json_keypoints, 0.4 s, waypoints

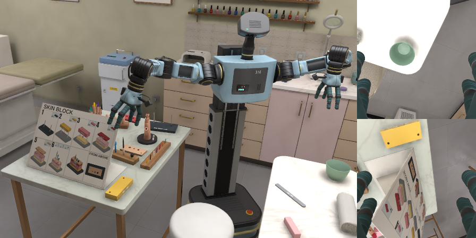R 441 -696 306, 4 -33 -94, 65 -71 28, 101, tips 19 -58 132, 19 59 132, -19 59 132, -19 -59 132. L 424 236 329, 0 0 -100, -97 26 0, 112, tips 19 66 131, 19 -66 131, -19 -66 131, -19 66 131. Base. Camera 1523 -791 809, -88 25 -41, 26 96 4
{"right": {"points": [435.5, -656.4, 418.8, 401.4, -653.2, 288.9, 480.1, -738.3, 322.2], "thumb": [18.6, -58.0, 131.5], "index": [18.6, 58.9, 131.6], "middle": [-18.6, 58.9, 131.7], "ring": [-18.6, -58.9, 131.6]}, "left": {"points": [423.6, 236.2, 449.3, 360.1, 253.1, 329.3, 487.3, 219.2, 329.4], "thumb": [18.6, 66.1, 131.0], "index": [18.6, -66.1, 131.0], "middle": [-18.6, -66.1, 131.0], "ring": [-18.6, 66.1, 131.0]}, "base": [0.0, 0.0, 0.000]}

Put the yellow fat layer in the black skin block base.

{"right": {"points": [420.5, -647.7, 376.2, 393.6, -659.5, 251.1, 472.6, -701.6, 271.8], "thumb": [18.6, -45.0, 131.4], "index": [18.6, 44.9, 131.6], "middle": [-18.6, 44.9, 131.6], "ring": [-18.6, -44.9, 131.5]}, "left": {"points": [423.5, 235.4, 449.4, 360.0, 252.7, 329.4, 487.3, 218.8, 329.4]}, "base": [0.2, 0.0, 0.000]}
